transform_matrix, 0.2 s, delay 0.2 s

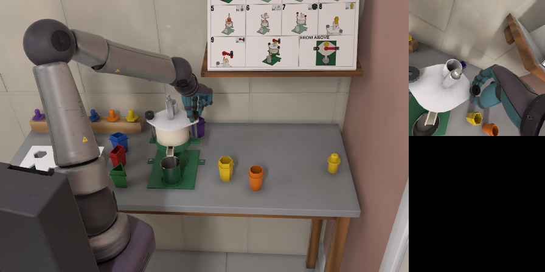R 555 -72 196, -2 0 -100, 100 -9 -2, 25, tips 14 26 125, 24 66 126, 6 66 125, -10 40 66, -21 39 59. Base. Camera -479 -457 952, 75 26 -61, 29 -96 -5
matrix: 0.092 0.996 -0.016 0.555 0.996 -0.092 -0.002 -0.072 -0.003 -0.015 -1.000 0.196; gripper: 0.025; thumb: 0.014 0.026 0.125; index: 0.024 0.066 0.126; middle: 0.006 0.066 0.125; ring: -0.010 0.040 0.066; little: -0.021 0.039 0.059
base: 0.000 0.000 0.000

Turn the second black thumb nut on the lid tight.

matrix: 0.016 1.000 0.001 0.556 1.000 -0.016 -0.005 -0.071 -0.005 0.001 -1.000 0.199; gripper: 0.007; thumb: 0.016 0.035 0.122; index: 0.023 0.062 0.124; middle: 0.006 0.062 0.123; ring: -0.010 0.040 0.063; little: -0.021 0.039 0.056
